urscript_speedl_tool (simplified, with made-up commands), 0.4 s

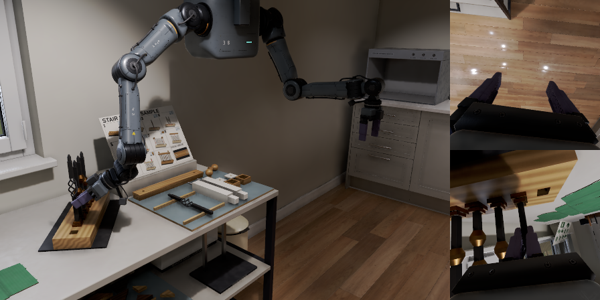R -507 566 1202, -82 56 -10, 12 0 -99, 12. L 614 422 1568, 0 100 0, 74 0 67, 94. Camera 698, 0 30 95, 100 0 0

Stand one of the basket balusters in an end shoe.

right: speedl(in_tool([0.004, 0.000, 0.003, 0.00, 0.00, 0.00]), a=5)
right: rq_move(254)
left: speedl(in_tool([0.000, 0.000, 0.000, 0.00, 0.00, 0.00]), a=5)
left: rq_move(0)
